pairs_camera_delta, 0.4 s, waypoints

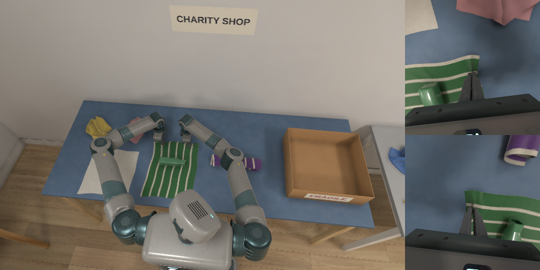R -84 63 1619, 2 53 85, -10 84 -53, 6. L -256 50 1631, 1 53 85, 11 -84 52, 2. Base. Camera 2245, -2 -53 -85

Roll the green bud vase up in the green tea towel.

R: position x=-2 y=-2 z=-43 rotation rx=+6.1 ry=+0.7 rz=-0.1 grip=-5 | L: position x=-2 y=-2 z=-42 rotation rx=+6.0 ry=+0.3 rz=-0.3 grip=+1 | base forward=+0 left=+0 turn_left=+0.0
